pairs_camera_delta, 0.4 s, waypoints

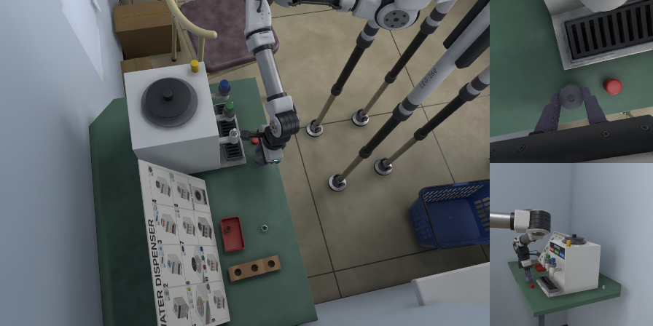R 49 -20 1170, -25 37 89, -20 -92 33, 36. Base. Camera 1121, 5 -35 -94

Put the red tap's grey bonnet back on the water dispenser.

position x=-12 y=-69 z=-141 grip=-10 | base forward=+0 left=+0 turn_left=+0.0
